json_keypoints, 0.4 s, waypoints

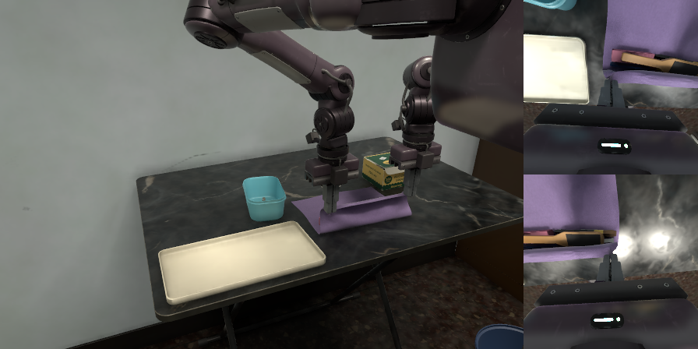R 392 -111 832, 0 0 -100, -3 -100 0, 2. L 397 109 831, 0 -1 -100, -3 -100 1, 2. Base. Camera -281 505 1272, 86 -29 -42, -33 -94 -3
{"right": {"points": [391.7, -111.3, 951.5, 391.9, -100.3, 831.5, 391.3, -122.1, 831.5]}, "left": {"points": [397.0, 109.7, 950.9, 396.6, 97.8, 831.0, 397.2, 119.6, 830.8]}, "base": [0.0, 0.0, 0.000]}

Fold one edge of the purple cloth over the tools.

{"right": {"points": [432.8, -113.7, 926.1, 433.2, -103.0, 806.0, 432.5, -126.3, 806.2]}, "left": {"points": [439.2, 110.5, 926.1, 439.0, 99.0, 806.0, 439.6, 122.3, 806.1]}, "base": [-0.1, 0.1, 0.000]}
